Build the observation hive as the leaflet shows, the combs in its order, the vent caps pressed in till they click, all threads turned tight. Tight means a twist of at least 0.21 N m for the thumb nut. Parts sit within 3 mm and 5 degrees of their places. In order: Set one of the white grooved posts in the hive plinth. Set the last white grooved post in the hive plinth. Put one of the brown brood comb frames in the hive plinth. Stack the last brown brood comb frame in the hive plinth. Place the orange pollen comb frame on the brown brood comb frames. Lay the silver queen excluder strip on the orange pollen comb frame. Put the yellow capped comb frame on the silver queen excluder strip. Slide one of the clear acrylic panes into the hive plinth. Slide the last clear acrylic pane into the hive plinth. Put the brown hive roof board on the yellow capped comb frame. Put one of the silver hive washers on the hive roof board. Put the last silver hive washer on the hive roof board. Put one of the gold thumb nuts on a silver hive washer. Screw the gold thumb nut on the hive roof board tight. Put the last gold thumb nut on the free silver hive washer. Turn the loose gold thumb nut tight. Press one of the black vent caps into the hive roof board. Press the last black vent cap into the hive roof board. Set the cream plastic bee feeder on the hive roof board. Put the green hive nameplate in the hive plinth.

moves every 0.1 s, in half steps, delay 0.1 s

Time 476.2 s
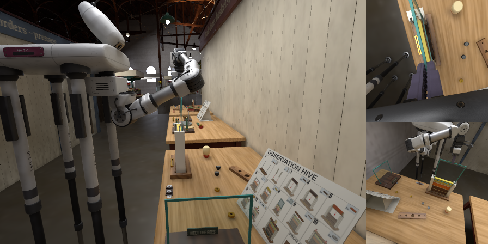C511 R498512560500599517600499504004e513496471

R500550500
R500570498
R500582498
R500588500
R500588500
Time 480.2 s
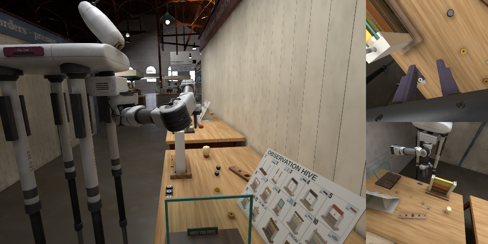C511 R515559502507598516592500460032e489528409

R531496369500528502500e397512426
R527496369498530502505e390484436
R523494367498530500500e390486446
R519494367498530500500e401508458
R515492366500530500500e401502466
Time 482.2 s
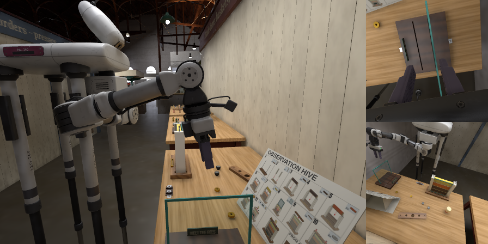C511 R516553368518598501506500400040e422522388

R499498480500506500500
R500500494
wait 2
R500500500
hold
R502500498
R504500498500498500500
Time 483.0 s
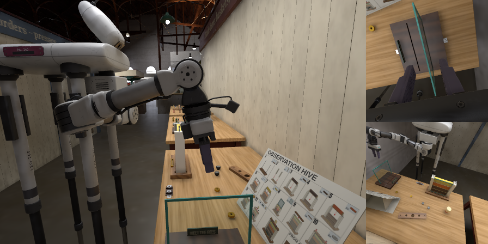C511 R516553365518598501503500400040e422522388

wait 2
R500500500
hold
R500504500
R500522502
R502544504
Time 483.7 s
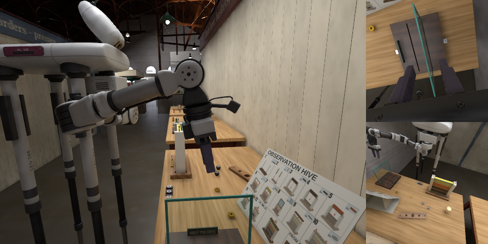C511 R516553365518598501504500400040e423523388

R504566506
R502578508
R502574508
R500560506
R500544504
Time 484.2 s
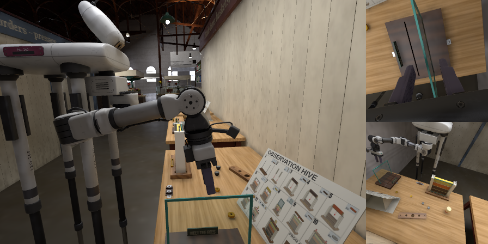C511 R517571367518598501504500400040e420532388

R500530502
R500514500
R500504500
hold
R500500500500500500460
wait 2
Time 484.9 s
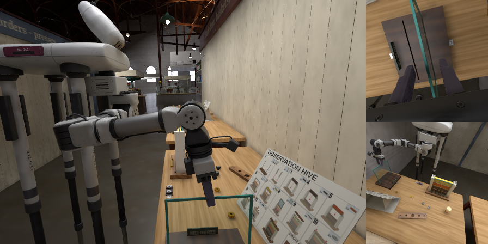C511 R517577367518598501504500400040e420534388

hold
hold
hold
hold
hold
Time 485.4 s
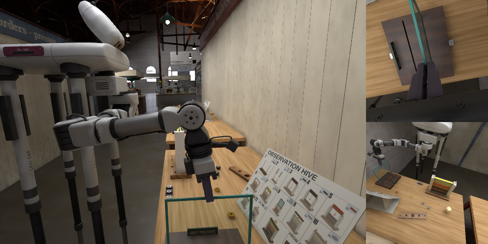C511 R517577367518598501504500400004e420534388

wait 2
R500476500
R500448500
R500416500
R496400504
R481410525
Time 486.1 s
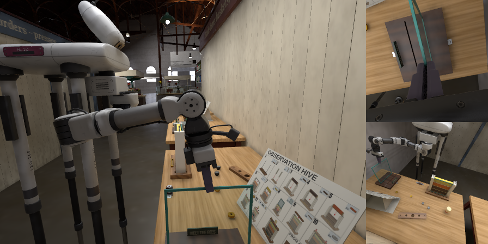C511 R517564367517598501504501400004e421526388

R462440551
R454480560
R456512556
R466522545
R477518531502500500500
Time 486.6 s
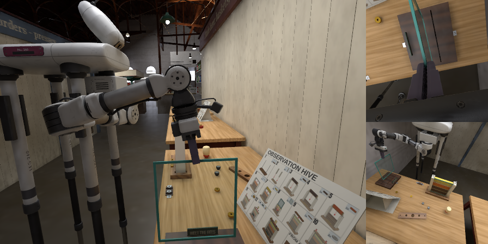C511 R507556380518598501504500400004e410524390

R487508516
R496502506
hold
hold
B499500500
B490500500
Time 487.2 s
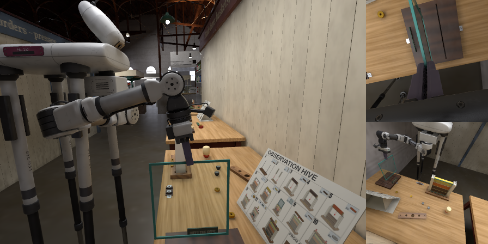C511 R505558383517598501504501400004e408525391

B475501499
B462502498
B457502498
B464502499
B479501500
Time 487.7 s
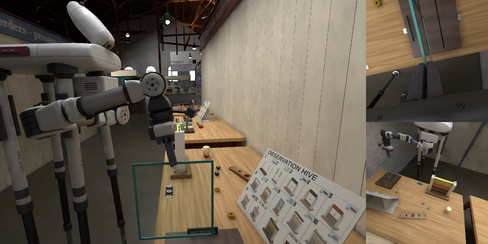C511 R490558383518598501504501400004e393525391

hold
hold
hold
hold
hold
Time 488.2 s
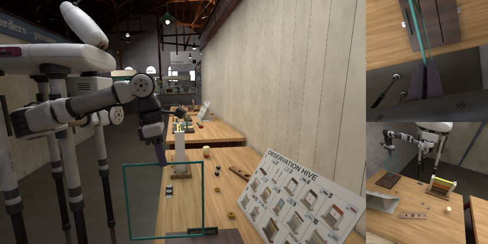C511 R485558383517598501504501400004e388525391

hold
R500498504
R491490522500494500500
R484480546500486500500
R476470573500478498500
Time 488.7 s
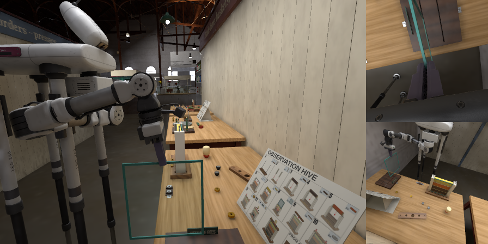C511 R484557386517598502507501400004e387525391

R469464595500474498500
R464460611500470498500
R462456617502466498500
R460454619502466500500
R460454619502466500500
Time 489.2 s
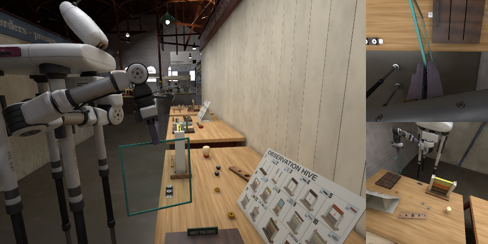C511 R475547413518598507533500406004e381521393

R462456621502466498500
R462456621502466498500
R466454621500464498500
R472452623500464500500
R480452623502464500500
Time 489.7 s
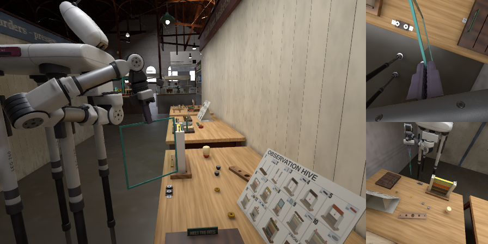C511 R466536442516598511559500419004e385516393

R484452624504462500500e576434503
R490450626504460498500e586426509
R496448626502460498500e599420519
R502448622502462500500e633434524
R506450620502462500500e671460530
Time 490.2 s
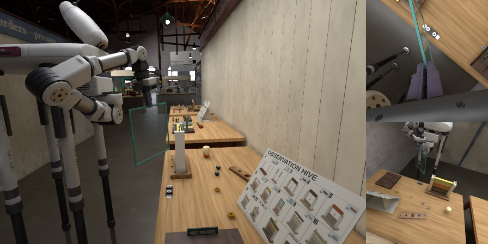C511 R462523478511598517585500447004e414494396

R512450616504462498500e683472546
R516452615504462498500e658466565
R516450615502462500500e621448582
R516448617502462500500
R520450615504462498500e605464602
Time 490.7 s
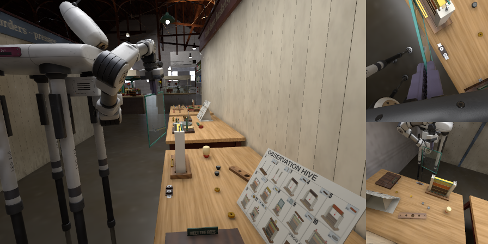C511 R465510509504598521598501480004e452482415

R524454609504464498500e630502610
R539466581502474500500e625530602
R558480548502486500500e596546575
R559492520502494500500e561544542
R548498506
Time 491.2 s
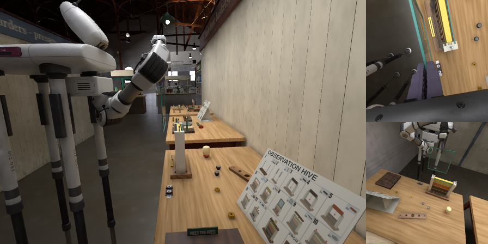C511 R474501530499597523600500503004e477486436

R528498501
R512498500
hold
hold
R498498502
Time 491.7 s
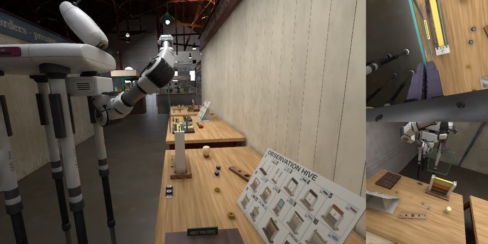C511 R481501531499597523600500504004e480489438

R499498518
R503498538
R504500558
R506500570e526494565
R505500576e535508577
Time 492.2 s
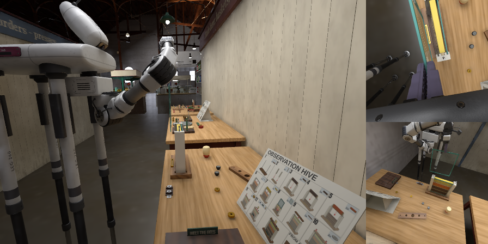C511 R482501542499597523600500504004e484486448

R508502574
R514504562
R518504549e516510549
R523506527e521524535
R524508509e517526517
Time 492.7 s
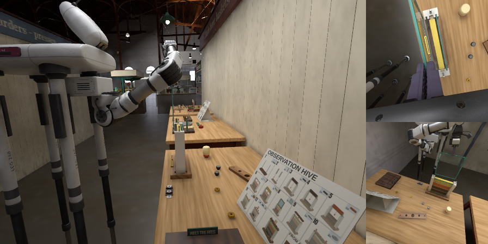C511 R485502557499597523600500504004e488487462

R516506501
R504504498
R500504500
R500504500
hold
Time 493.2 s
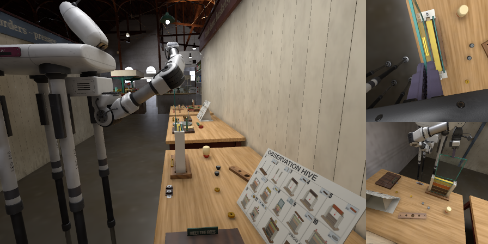C511 R488504557499597524600500504004e491491464

R498502498
R498506500
R500508500
R500508498
R500508494
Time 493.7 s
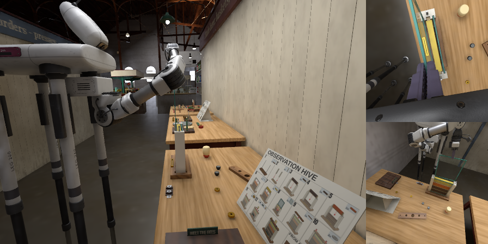C511 R488506557499597524600500504004e491492463

R500506494
R500506494
R500508498
R500510502498500500500
R500512508496500500500
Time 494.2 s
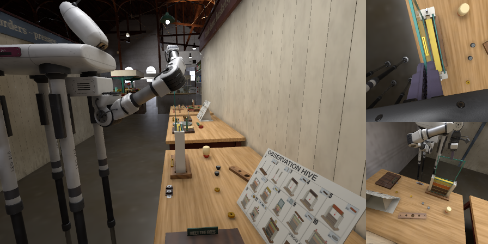C511 R488509556499597524600500504004e492493462

R500512512494500500500
R499512516492500500500
R497512516492500500500
R498508512
R500500504
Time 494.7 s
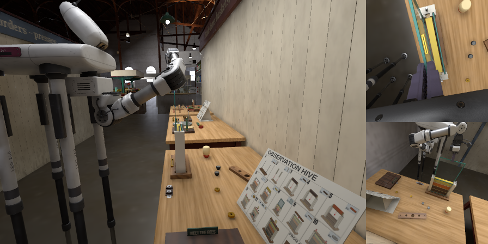C511 R488513560499598518600500504004e492492467

hold
hold
R500522500
R500548500
R500570500
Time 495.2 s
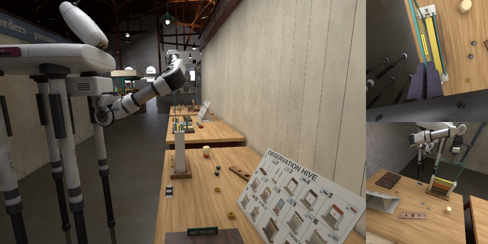C511 R488518560499598518600500504004e493495466

R500582500
R498588500498500500500
R498586500
R500586500
R500588500
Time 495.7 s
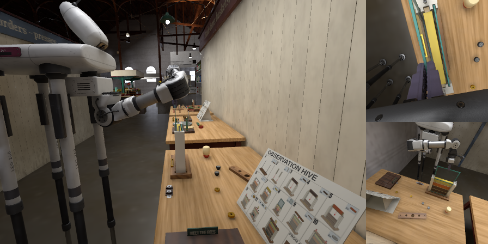C511 R488541560500598518600500504004e497505462

R498586500
R498584500e512548496
R498578500e510544498
R500568500
R500548500
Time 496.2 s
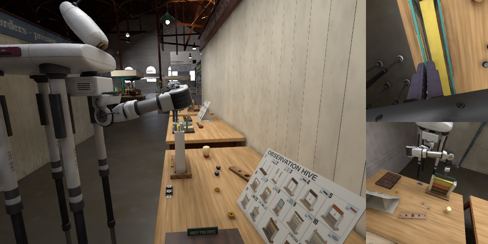C511 R488564560499598517600500504004e499516461

R498530500500498500500
R498520500
R500516500
hold
hold
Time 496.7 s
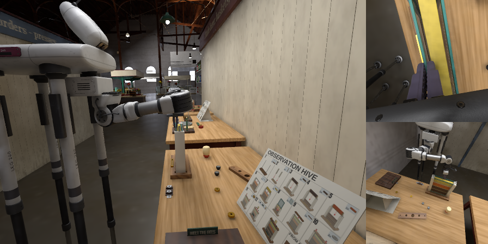C511 R488570560499598517600500505004e500519461

R500500500
hold
R500502500500500500510
hold
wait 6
R502478500
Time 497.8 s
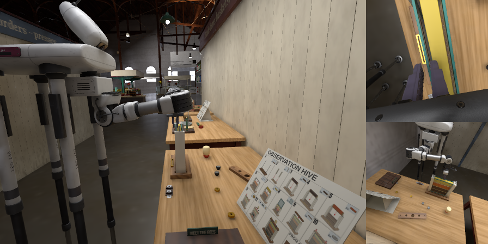C511 R488570560499598517600500505014e500519461

R508458496500500500519
R541460477
R575478458500500500539
R602492445
R610498442500500500539
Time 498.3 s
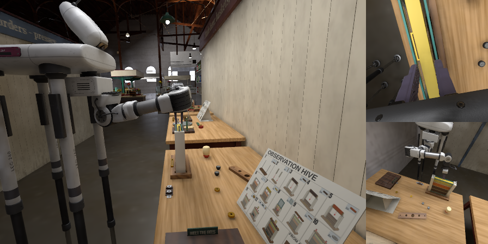C511 R496562556499598518600500505033e498517456

R608500442
R602500443498500500522
R588502451
R569502462500500498506
R551502474
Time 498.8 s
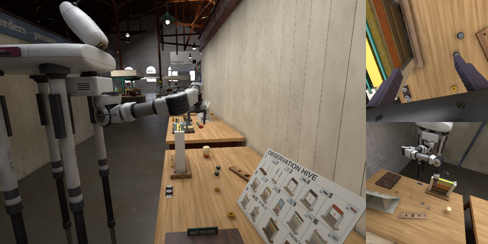C511 R524562541498598517600501505084e496520447

R535500481
R518500489
R506500496
hold
hold
